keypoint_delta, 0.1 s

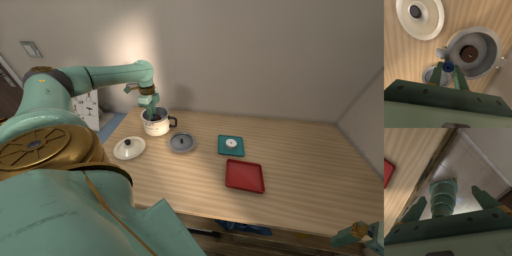R 348 387 26, 0 100 0, 67 0 -74, 110. L -193 428 576, -1 100 1, 22 -1 98, 26. Base. Head 48 42. Camera 577, 0 67 74, 100 0 0

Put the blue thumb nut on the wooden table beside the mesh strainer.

R500500500500500500500500500 L506502453504502481496500510 B500500500 E499500
